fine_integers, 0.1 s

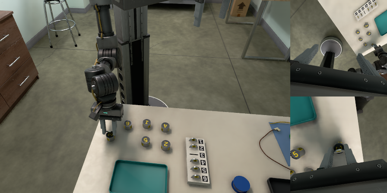R 450 -449 849, 16 -13 -98, -65 -76 0, 30. L 505 -56 1227, 0 0 -100, 0 -100 0, 110. Camera 930 -604 1483, -61 41 -68, 56 83 0
44983,-44944,84918,28677,-10603,2971,3050,50456,-5598,122691,31415,3,-1,11000

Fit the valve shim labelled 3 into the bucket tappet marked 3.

45108,-45032,84723,28676,-10596,2972,2923,50463,-5611,122685,31416,3,0,11000
